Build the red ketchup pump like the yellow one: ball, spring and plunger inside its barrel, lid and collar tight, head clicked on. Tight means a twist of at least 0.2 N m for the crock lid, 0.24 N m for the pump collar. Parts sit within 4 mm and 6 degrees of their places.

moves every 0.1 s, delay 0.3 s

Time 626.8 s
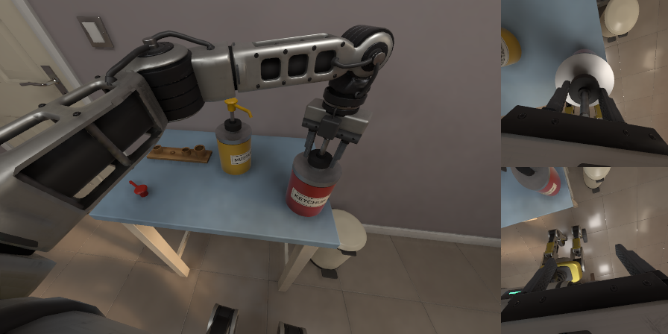C544 R565521264500600500599500486110e622498234 L544569326500600500574500433053e473521313

L500500500
hold
L500500500500500500514
L500500500500500500513
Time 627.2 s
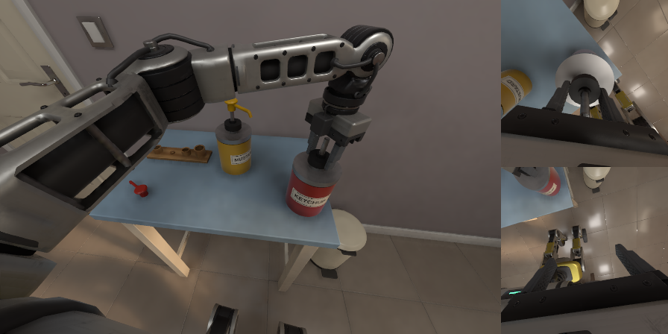C544 R565521264500600500599500486110e622498234 L544569326500600500544500410053e473521313

hold
hold
L500500500500496500500
L500500500500478500500
L500500500500458500500
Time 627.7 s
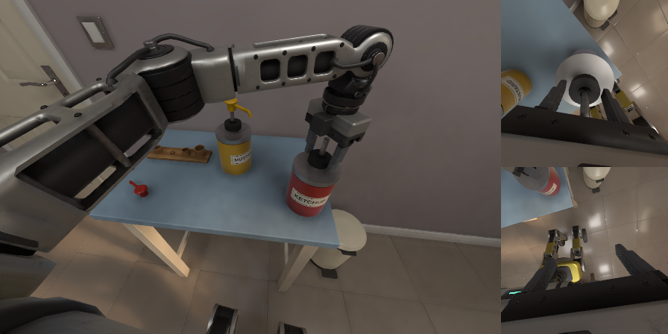C544 R565521264500600500599500486110e622498234 L544569326500600500544500410066e473521313

L500500500500448500500e500494499
L501500500500446500500
L501500500500445500500
L500500500500445500500
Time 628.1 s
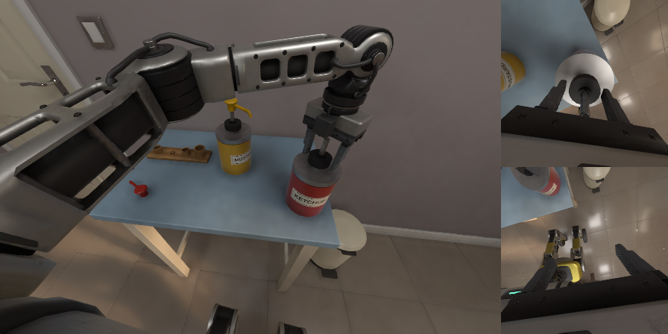C544 R565521264500600500599500486110e622498234 L544569326500600500570500428066e473521313

L500500500500446500500
L500500500500446500500
L500500500500446500500
L500500501500445500500
